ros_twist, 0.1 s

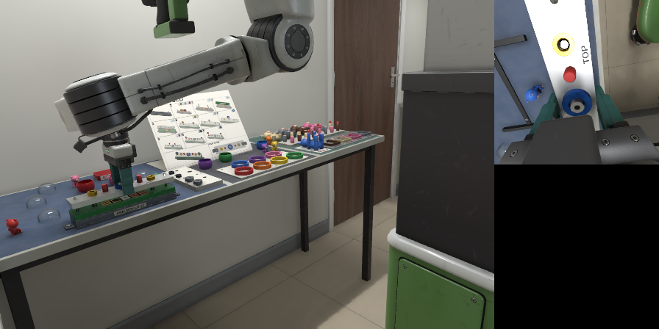R 678 291 869, 0 0 -100, -99 -13 0, 58. Base. Camera -286 469 1171, 82 -50 -27, -53 -85 -7

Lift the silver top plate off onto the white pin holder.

twist: {linear: {x: 0.005, y: -0.008, z: 0.106}, angular: {x: 0.00, y: 0.00, z: 0.00}}
gripper: {position: 0.048}
cmd_vel: {linear: {x: 0.000, y: 0.000}, angular: {z: 0.00}}
